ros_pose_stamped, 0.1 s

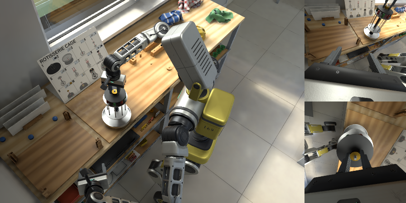R 431 69 259, 0 0 -100, 97 24 0, 29. L 312 460 252, 53 -62 -57, -76 -65 0, 80. Base. Camera -10 722 1276, 20 -55 -81, -90 -42 7
right_pose: {position: {x: 0.4311, y: 0.0686, z: 0.2594}, orientation: {x: 0.618, y: 0.786, z: 0.001, w: 0.001}}
right_gripper: {position: 0.0288}
left_pose: {position: {x: 0.3120, y: 0.4600, z: 0.2522}, orientation: {x: 0.805, y: -0.374, z: 0.419, w: 0.192}}
left_gripper: {position: 0.0800}
base: {forward: 0.0000, left: 0.0000, turn_left: 0.000}

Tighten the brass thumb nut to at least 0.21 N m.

right_pose: {position: {x: 0.4311, y: 0.0686, z: 0.2594}, orientation: {x: 0.612, y: 0.791, z: 0.001, w: 0.001}}
right_gripper: {position: 0.0189}
